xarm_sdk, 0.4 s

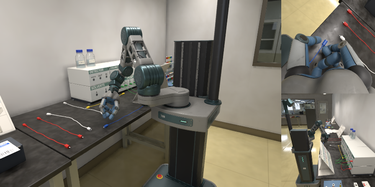R 281 -316 847, 66 22 -72, 4 -97 -26, 10, tips 0 -41 157, 5 0 151, 0 -13 139, 23 0 98. Base. Camera 903 367 1250, -78 -56 -29, -58 82 -2
arm.set_servo_cartesian([280.8, -316.1, 847.2, -160.4, -40.2, -10.7])
arm.set_gripper_position(51)
arm.move_thumb(0.0, -41.1, 157.1)
arm.move_index(4.7, 0.0, 150.7)
arm.move_middle(0.0, -12.5, 138.6)
arm.move_ring(23.3, 0.0, 97.9)
base.move(0.0, 0.0, 0.0)

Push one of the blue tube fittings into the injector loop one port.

arm.set_servo_cartesian([286.2, -312.8, 838.5, -160.2, -40.3, -10.0])
arm.set_gripper_position(88)
arm.move_thumb(0.0, -41.8, 157.2)
arm.move_index(-9.3, 0.0, 140.0)
arm.move_middle(0.0, -5.7, 144.5)
arm.move_ring(23.3, 0.0, 97.8)
base.move(0.2, 0.0, 0.0)
